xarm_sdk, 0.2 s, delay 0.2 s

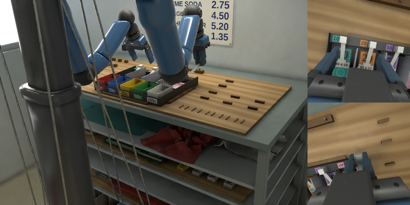R 601 -76 118, 29 -1 -96, -7 -100 -1, 19. L 537 201 113, 41 -1 -91, -1 -100 0, 94. Base. Camera -612 -753 514, 72 57 -39, 60 -80 -5
right.set_servo_cartesian([601.0, -76.4, 117.7, -179.6, -17.0, -4.2])
right.set_gripper_position(172)
left.set_servo_cartesian([537.3, 201.2, 112.5, 179.7, -24.4, -0.7])
left.set_gripper_position(850)
base.move(0.0, 0.0, 0.0)

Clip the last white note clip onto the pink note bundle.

right.set_servo_cartesian([569.4, -27.6, 96.0, -180.2, -19.8, -0.5])
right.set_gripper_position(0)
left.set_servo_cartesian([537.4, 201.1, 112.5, 179.7, -24.4, -0.7])
